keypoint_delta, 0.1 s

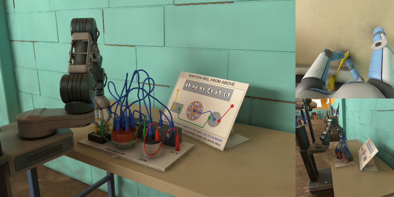R -256 524 1395, 0 100 -1, 96 0 26, 9, tips 0 -14 157, 108 0 150, 0 14 157, -111 0 149. Base. Camera 529, -1 27 96, 100 2 0

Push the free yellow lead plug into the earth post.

R496500507510500503491500498t500504498i496500503m500493497r505500503 B500500500
